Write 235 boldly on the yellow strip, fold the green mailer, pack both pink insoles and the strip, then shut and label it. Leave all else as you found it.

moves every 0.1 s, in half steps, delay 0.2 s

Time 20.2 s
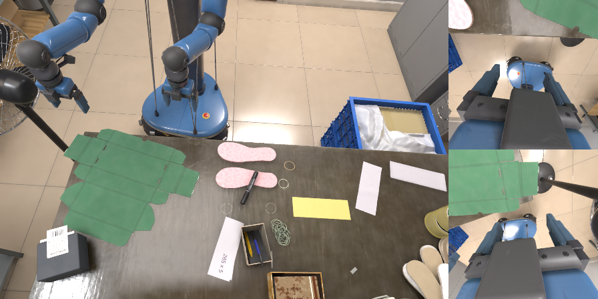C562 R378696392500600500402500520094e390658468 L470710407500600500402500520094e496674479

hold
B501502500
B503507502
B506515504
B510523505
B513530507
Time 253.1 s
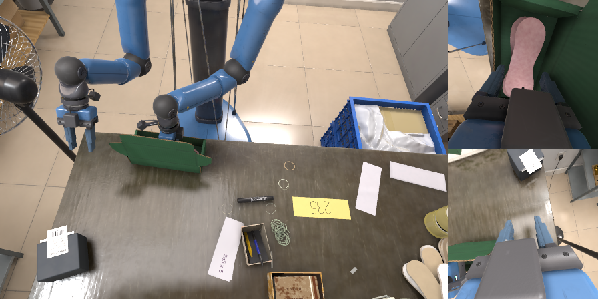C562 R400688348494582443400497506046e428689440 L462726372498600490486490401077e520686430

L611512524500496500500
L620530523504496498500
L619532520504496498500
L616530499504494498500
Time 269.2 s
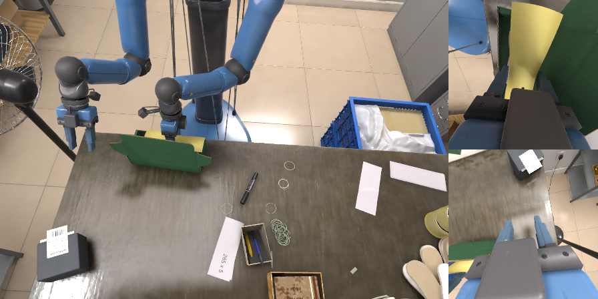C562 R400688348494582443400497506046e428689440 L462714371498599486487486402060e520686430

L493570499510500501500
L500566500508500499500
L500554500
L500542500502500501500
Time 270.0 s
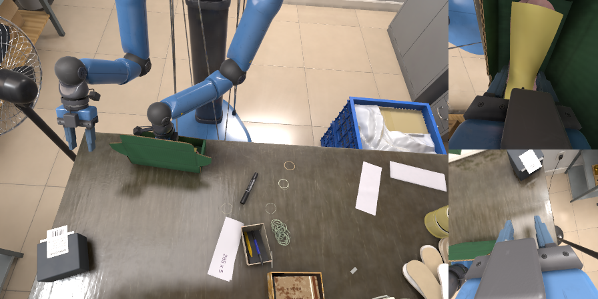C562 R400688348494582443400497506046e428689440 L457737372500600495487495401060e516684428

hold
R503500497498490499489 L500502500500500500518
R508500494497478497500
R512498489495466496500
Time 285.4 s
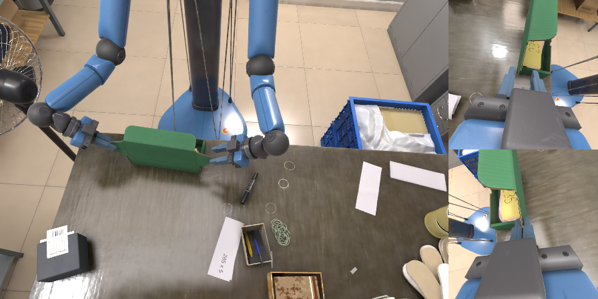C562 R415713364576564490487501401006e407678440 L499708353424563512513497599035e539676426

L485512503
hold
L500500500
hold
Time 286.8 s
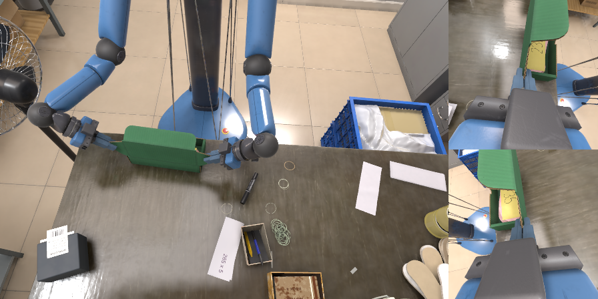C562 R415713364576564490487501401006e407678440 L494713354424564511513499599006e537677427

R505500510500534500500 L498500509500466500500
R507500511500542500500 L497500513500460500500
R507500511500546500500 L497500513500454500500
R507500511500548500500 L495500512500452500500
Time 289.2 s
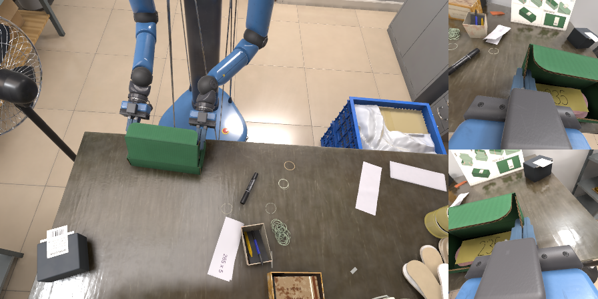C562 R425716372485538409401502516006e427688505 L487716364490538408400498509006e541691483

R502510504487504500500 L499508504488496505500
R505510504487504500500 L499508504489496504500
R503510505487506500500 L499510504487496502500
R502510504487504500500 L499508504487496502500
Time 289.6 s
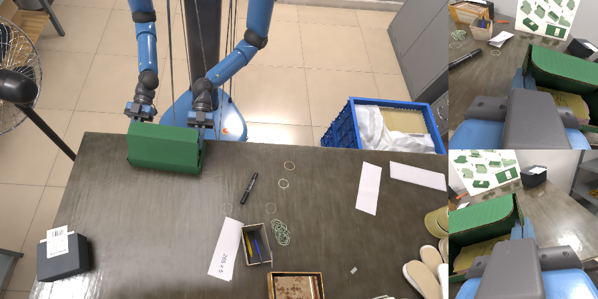C562 R426717373480528406403505522006e425688506 L486717365495528404400495504006e541691482

R500508503487500502500 L499508504489498501500
R500508503489498504500 L500508503487502500500
R500510503488496505500 L500508503487504500500
R500510503488496505500 L503510503487504500500
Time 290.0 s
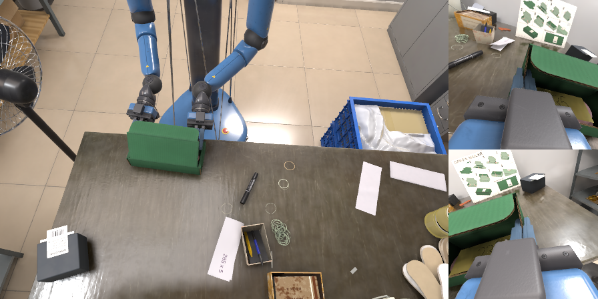C562 R426719374478518404403506523006e424688506 L486719366497518402400494502006e541691482

R499510504489496504500 L503508503488504498500
R499508504489496504500 L502508504488504498500
R499508504489496504500 L502508504488504498500
R499508502492496504500 L502506501491504498500
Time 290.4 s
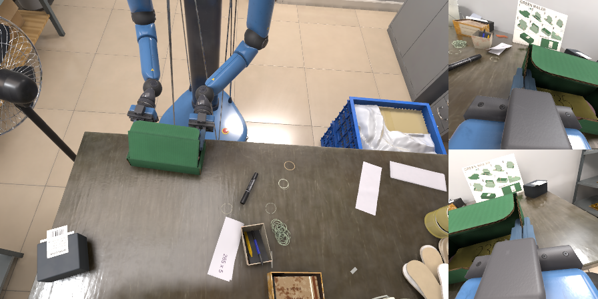C562 R426720375481508402402505520006e424688506 L487720367494508401400495506006e541691482

R499506502493496505500 L502506501491504498500
R499506502493496505500 L502506501491504498500
hold
hold
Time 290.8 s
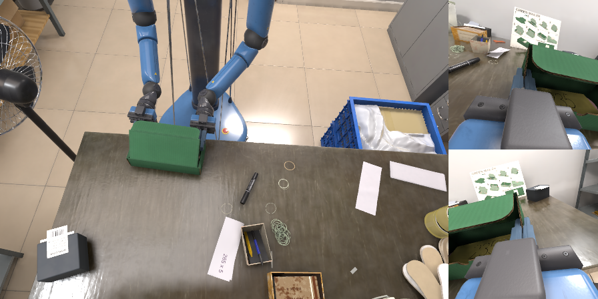C562 R426722376484500401401503516006e425688506 L487722368490500400400497510006e541691482

hold
R500502500500500500500 L500502500500500500538
hold
hold
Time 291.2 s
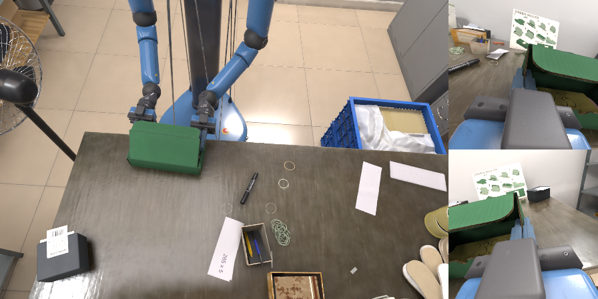C562 R426722376484499401401502516006e425688505 L487722368490499401401498510006e541691482

hold
L500500500
hold
hold
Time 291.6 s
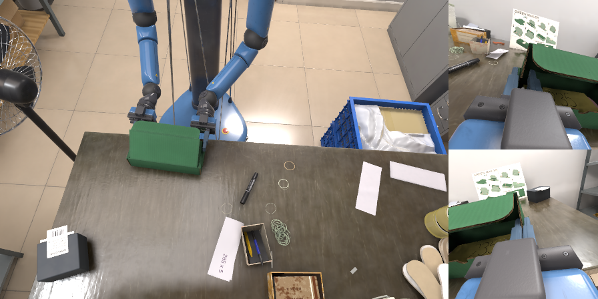C562 R426722376484499401401502516006e425688505 L487722368490499401401498510030e541691482

hold
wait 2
L501500511
L504500529
L504498545505504494500
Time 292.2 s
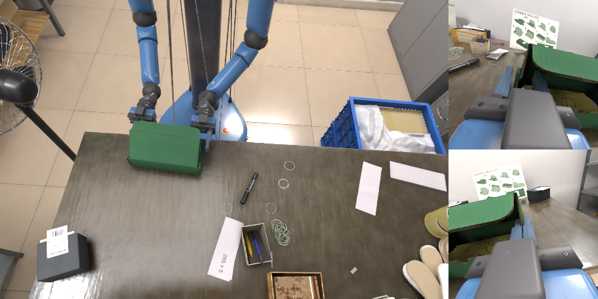C562 R426722376484499401401502516006e425688505 L487722368490499401401498510044e541691482

L498492551511512483500
L496490544514518478500
L495490530512518476500
L494490519512516476500
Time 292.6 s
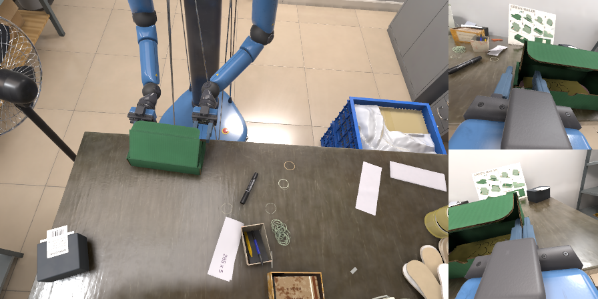C562 R426722376484499401401502516006e425688505 L487721378484506401401505516044e548690488

L494490516514516478500
L494490516512516479500
L496492515510514482500
L497494513509512484500
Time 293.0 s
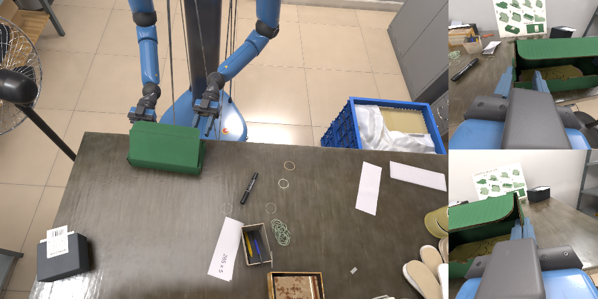C562 R426722376484499401401502516006e425688505 L486719383474519405406519529044e553688495

L497494513509512484500
L498494512507510485500
L498494512509510487500
L497494513511512483500
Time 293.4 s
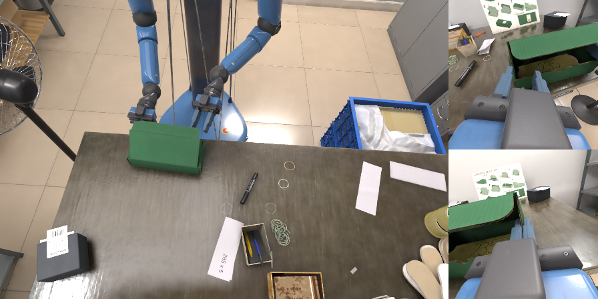C562 R426722376484499401401502516006e425688505 L486717386468529410413528540044e555686498

L497492516512514479500
L497492519512516476500
L496492520512518476500
L496490523516520472500
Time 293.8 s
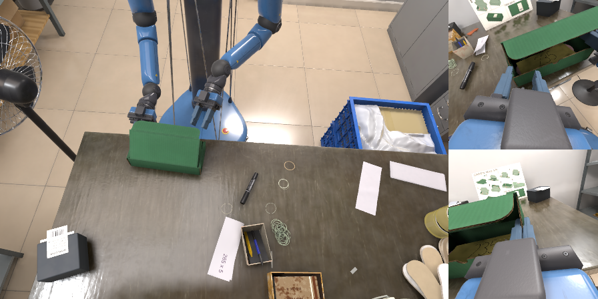C562 R426722376484499401401502516006e425688505 L485716389465541416421536550044e556686500

L497486531523526464500
L490482531526532457500
L481480523528534455500
L463478500528534455500
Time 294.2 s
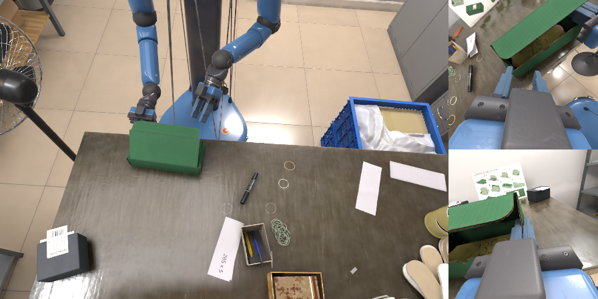C562 R426722376484499401401502516006e425688505 L484713395464561430442544568044e555686500

L442478472528532455500
L429478450528530455500
L421476438526530457500
L424474438522528461500
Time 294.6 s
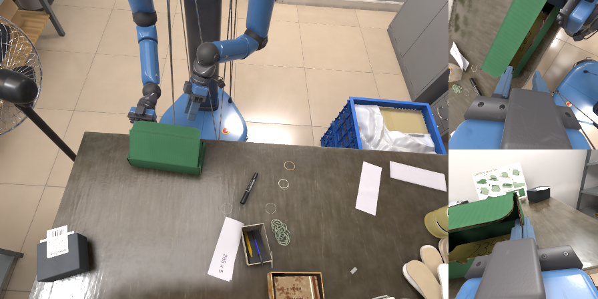C562 R426722376484499401401502516006e425688505 L475708393473584453476542588044e541691482

L434476444520524467500
L448480456516518472500
L462484468511514481500
L477488481508508488500
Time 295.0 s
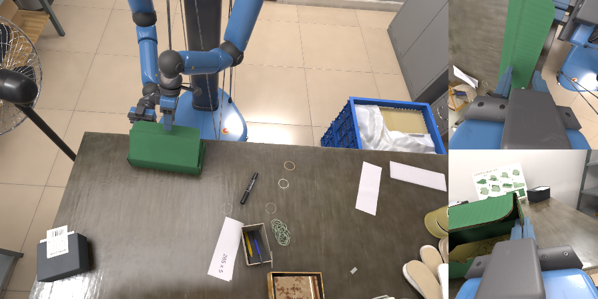C562 R426722376484499401401502516006e425688505 L459704381491595471505529596044e515685453

L491494492
hold
hold
hold
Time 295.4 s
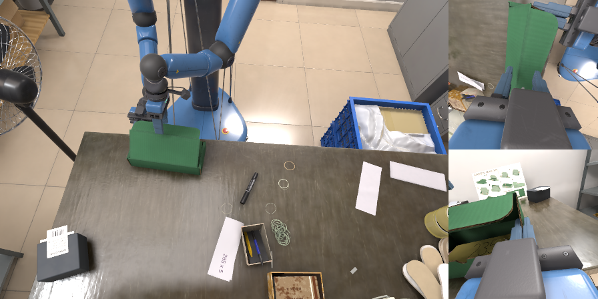C562 R426722376484499401401502516006e425688505 L455702377497597476512524596044e506679444

hold
L498502499
hold
L500502500500502500500
hold
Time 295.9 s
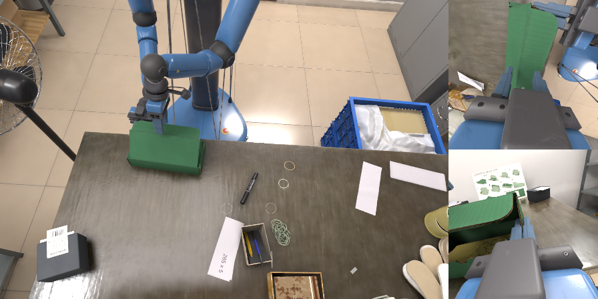C562 R426722376484499401401502516006e425688505 L455702377497597476512524596044e506680444

hold
L500500497500500500522
hold
L500498500
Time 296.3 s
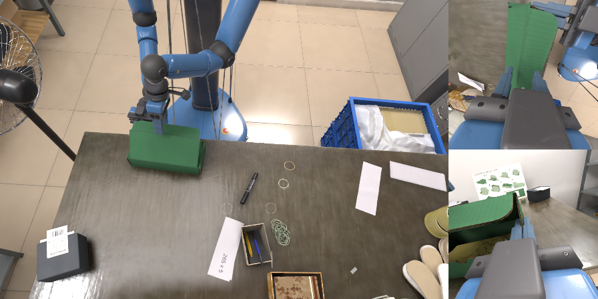C562 R426722376484499401401502516006e425688505 L455702377497597476513524596044e506680444

hold
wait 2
L500502500
L501512496
L502524494
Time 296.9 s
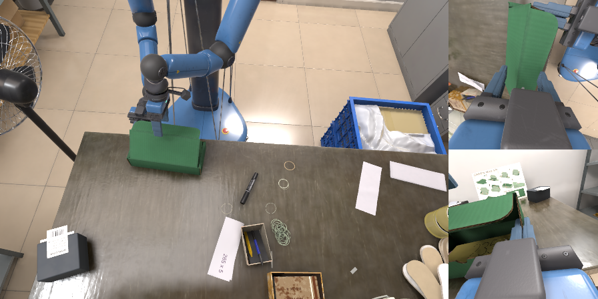C562 R426722376484499401401502516006e425688505 L455702377497597476513524596066e506680444

L502530491503500500500
L500530487508500499500
L499526486508500499500
L499520489508500499500
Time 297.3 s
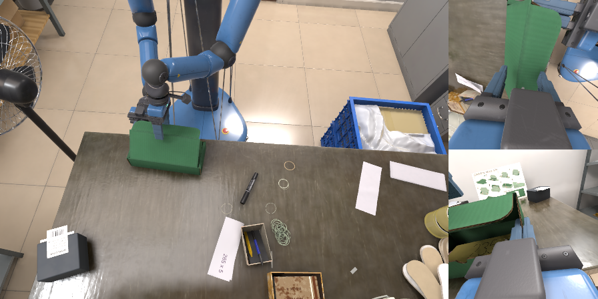C562 R426722376484499401401502516006e425688505 L455706376497597477513523596066e507680444

L500512494
hold
hold
L500500500500500500478
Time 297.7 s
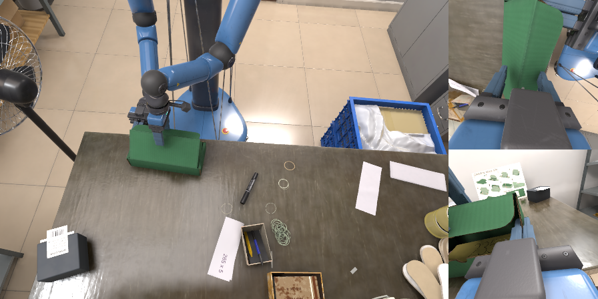C562 R426722376484499401401502516006e425688505 L455711374498599483513517598066e506678441

hold
hold
hold
hold
hold
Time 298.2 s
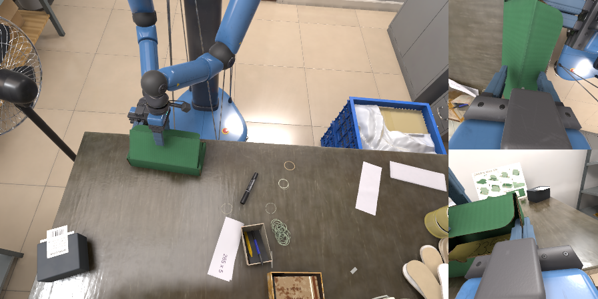C562 R426722376484499401401502516006e425688505 L455711374498599483513517598058e506678441

hold
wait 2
L499506502494500500500
L499510502490500502500
L500512503489500501500
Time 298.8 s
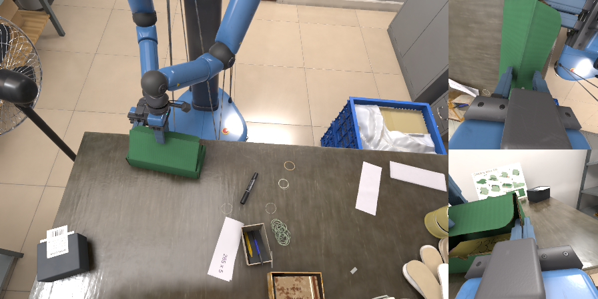C562 R426722376484499401401502516006e425688505 L455711374498598483513517598044e506678441

L500514506490500502500
L500514503494500500500
L500512503
hold
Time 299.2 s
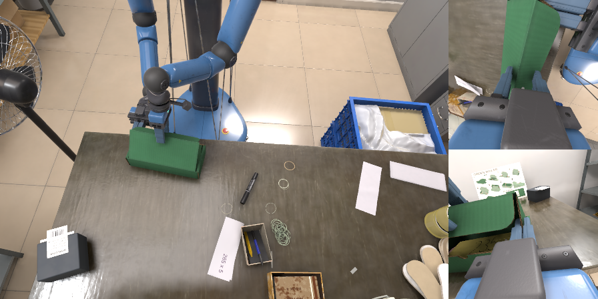C562 R426722376484499401401502516006e425688505 L455712374496597474513526596044e508681445

R498496499
R498496499500500500510
hold
hold
hold
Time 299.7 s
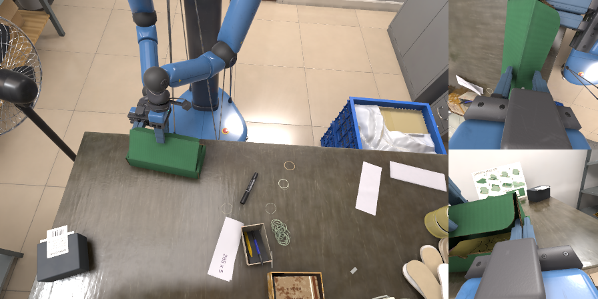C562 R426722376484499401401502516008e425688505 L455712374497596473513527595044e508681445

hold
hold
R500502503
R504502520
R504500538
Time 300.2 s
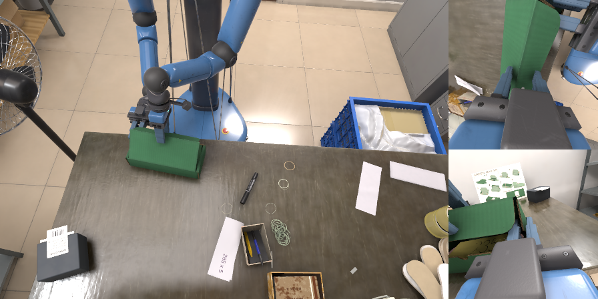C562 R426722376484499401401502516016e425688505 L455712374497596474513526596044e508681446

R500498540503504500500
R497498531508508499500
R496498526511510499500
R495498522511512499500
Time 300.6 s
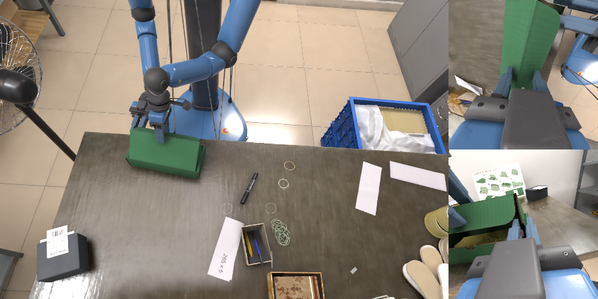C562 R426722383482501402402502518016e423687511 L455712374497597474513526596044e508681446

R488498514516516500500
R482496506521520500500
R482498503524522499500
R480498502524522499500
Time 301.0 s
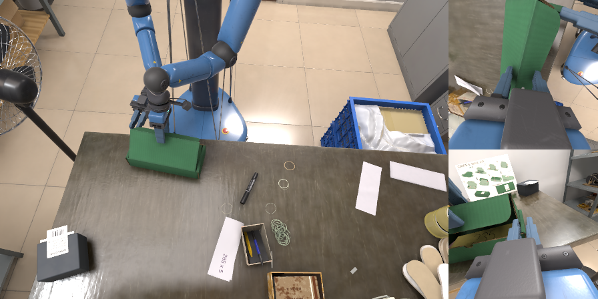C562 R424721387472512405404500528016e419685514 L455712374497597474513526596044e508681445

R479496497526516501500
R479492490526508501500
R479490488526504501500
R478490486526502501500
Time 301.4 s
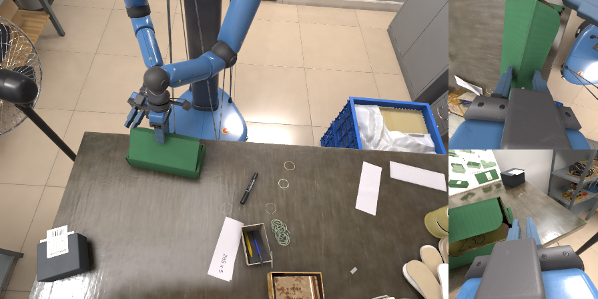C562 R420720387460529413409493540016e418686512 L455712374497597474513526596044e508681446

R480490480523490501500
R484490473518478500500
R483488470516472500500
R483486470514470499500
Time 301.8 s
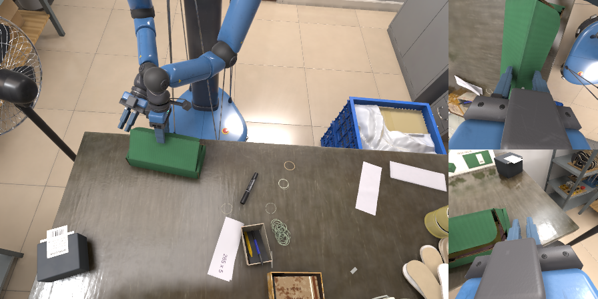C562 R415718383463544418407486534016e423687510 L455712374497597474513526596044e508681446

R485486469514470499500
R486488470516470500500
R486486470516470500500
R486486470516468500500
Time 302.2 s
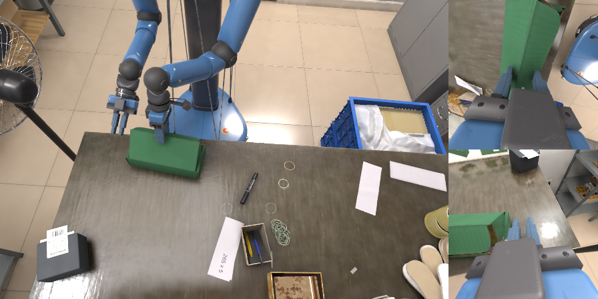C562 R412715377482553417402484512016e430688506 L455712374497597474513526596044e508681445

R483486462521458500500
R483484452527448499500
R507490446528442498500
R537504447531440497500
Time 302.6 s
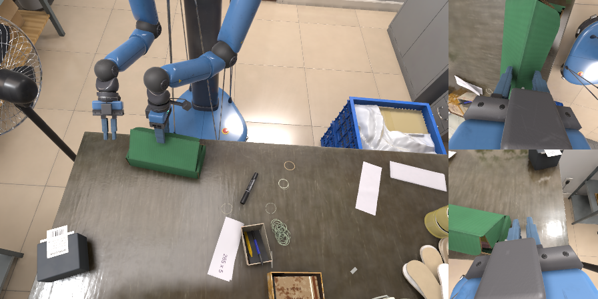C562 R408712369505565424403485481016e431691491 L455712374497597474513526596044e508681445

R571520450531440500500
R598532452530440499500
R611538453530440499500
R610536454530442499500
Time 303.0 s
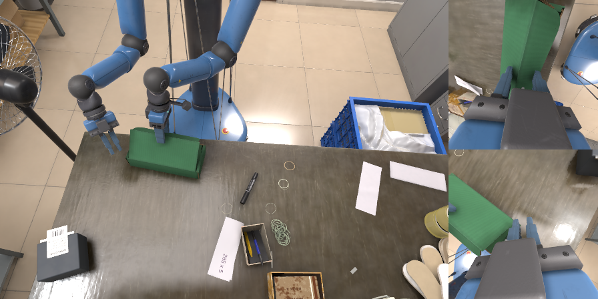C562 R419714358535579450422495438016e422689464 L455713374497597474513526596044e508681445

R597532459527448499500
R584530463524454499500
R570532476521462500500
R553538493516472500500
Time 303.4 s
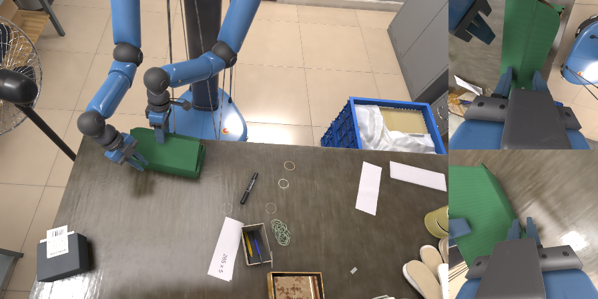C562 R441722348550586486454512412016e422679438 L455713374497597474513526596044e508681446

R533540510507484501500
R516530524503494500500
R505520531
R503510531
